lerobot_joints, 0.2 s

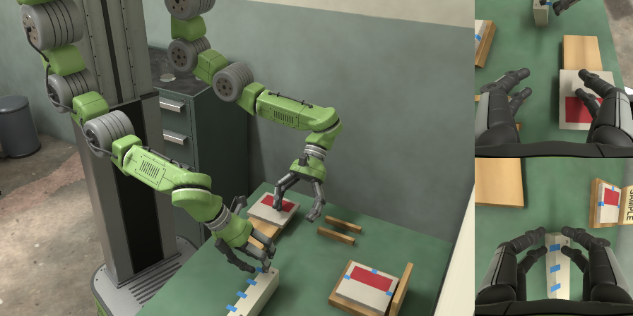R joints -7 8 45 40 49 -83 2, 649 -23 863, 34 45 -82, 81 30 50, 23, tips 18 -20 147, 18 20 146, -18 20 146, -18 -20 147. L joints 18 -6 63 30 77 -103 32, 566 167 863, 24 -66 -71, -94 -35 1, 76, tips 18 46 147, 18 -46 147, -18 -47 147, -18 47 147. Torso joints 742. Base. Camera 1236 -529 1633, -67 51 -53, 62 79 -2
{"right_j1.pos": -7.2, "right_j2.pos": 8.0, "right_j3.pos": 45.4, "right_j4.pos": 39.8, "right_j5.pos": 49.5, "right_j6.pos": -82.6, "right_j7.pos": 1.7, "right_grip.pos": 18, "right_thumb_x.pos": 18.4, "right_thumb_y.pos": -19.6, "right_thumb_z.pos": 146.7, "right_index_x.pos": 18.4, "right_index_y.pos": 19.7, "right_index_z.pos": 146.4, "right_middle_x.pos": -18.4, "right_middle_y.pos": 19.7, "right_middle_z.pos": 146.5, "right_ring_x.pos": -18.4, "right_ring_y.pos": -19.6, "right_ring_z.pos": 146.7, "left_j1.pos": 17.8, "left_j2.pos": -6.1, "left_j3.pos": 62.5, "left_j4.pos": 29.7, "left_j5.pos": 77.4, "left_j6.pos": -103.3, "left_j7.pos": 31.8, "left_grip.pos": 60, "left_thumb_x.pos": 18.4, "left_thumb_y.pos": 46.1, "left_thumb_z.pos": 146.7, "left_index_x.pos": 18.4, "left_index_y.pos": -45.7, "left_index_z.pos": 146.6, "left_middle_x.pos": -18.4, "left_middle_y.pos": -46.6, "left_middle_z.pos": 146.7, "left_ring_x.pos": -18.4, "left_ring_y.pos": 46.7, "left_ring_z.pos": 146.7, "t1.pos": 741.8, "forward.pos": 0.0, "left.pos": 0.0, "turn_left.pos": 0.0}

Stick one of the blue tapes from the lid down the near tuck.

{"right_j1.pos": -7.5, "right_j2.pos": 10.5, "right_j3.pos": 43.6, "right_j4.pos": 38.3, "right_j5.pos": 48.9, "right_j6.pos": -81.3, "right_j7.pos": 1.1, "right_grip.pos": 19, "right_thumb_x.pos": 18.4, "right_thumb_y.pos": -19.8, "right_thumb_z.pos": 146.8, "right_index_x.pos": 18.4, "right_index_y.pos": 20.0, "right_index_z.pos": 146.5, "right_middle_x.pos": -18.4, "right_middle_y.pos": 19.8, "right_middle_z.pos": 146.4, "right_ring_x.pos": -18.4, "right_ring_y.pos": -20.1, "right_ring_z.pos": 146.7, "left_j1.pos": 17.9, "left_j2.pos": -6.5, "left_j3.pos": 62.1, "left_j4.pos": 30.2, "left_j5.pos": 77.2, "left_j6.pos": -102.5, "left_j7.pos": 30.8, "left_grip.pos": 61, "left_thumb_x.pos": 18.4, "left_thumb_y.pos": 46.6, "left_thumb_z.pos": 146.7, "left_index_x.pos": 18.4, "left_index_y.pos": -46.7, "left_index_z.pos": 146.9, "left_middle_x.pos": -18.4, "left_middle_y.pos": -46.7, "left_middle_z.pos": 146.7, "left_ring_x.pos": -18.4, "left_ring_y.pos": 42.8, "left_ring_z.pos": 147.4, "t1.pos": 741.4, "forward.pos": 0.0, "left.pos": 0.0, "turn_left.pos": 0.0}
